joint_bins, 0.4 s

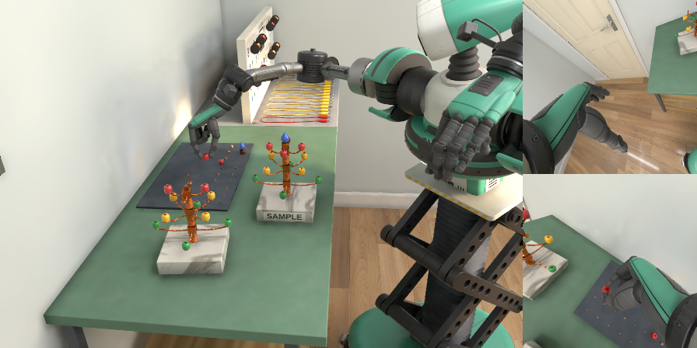R joints 87 83 -69 107 -112 66 -119, 555 -403 981, 13 22 -97, 87 -50 0, 5, tips 15 32 124, 16 59 126, 7 44 64, -10 42 57, -22 42 52. L joints 104 69 -41 121 89 -111 47, 401 269 1187, 0 0 -100, -100 0 0, 96, tips 15 12 123, 21 -106 124, 4 -106 125, -13 -107 122, -28 -104 102. Torso joints 204. Base. Camera 995 698 1537, -43 -77 -47, -86 51 -6

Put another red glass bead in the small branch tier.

165 72 116 103 118 162 145 0 128 128 128 128 128 128 128 128 128 128 128 128 128 128 128 128 128 128 128 128 128 128 255 128 128 128 128 128 128 128 128 128 128 128 128 128 128 128 128 128 128 128
